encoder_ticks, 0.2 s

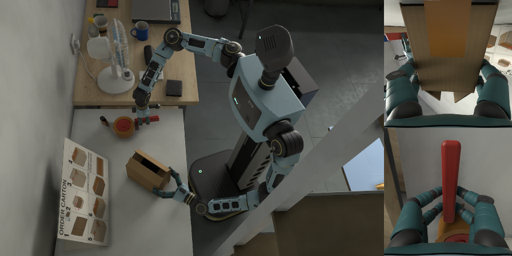R joints 83 51 -121 87 87 -54 -43, 472 -309 49, 0 0 -100, 17 99 0, 15, tips 19 -13 129, 19 17 130, -19 17 130, -19 -15 130. L joints 5 25 -31 75 146 -40 143, 500 69 96, 56 -83 0, 83 56 0, 108, tips 19 62 131, 19 -62 131, -19 -63 131, -19 62 131. Torso joints 759. Base. Camera 720 565 1489, -28 -44 -85, -92 39 10
2997,2634,672,3037,3039,1438,1562,15,19,-13,129,19,17,130,-19,17,130,-19,-15,130,2104,2336,1691,2899,3705,1593,3679,108,19,62,131,19,-62,131,-19,-63,131,-19,62,131,759,0,0,2048

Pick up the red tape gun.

3089,2713,687,3164,3035,1415,1616,0,19,16,110,19,-27,97,-19,-28,96,-19,29,96,2099,2343,1691,2913,3705,1601,3685,112,19,72,128,19,-72,128,-19,-73,127,-19,72,128,756,0,0,2048
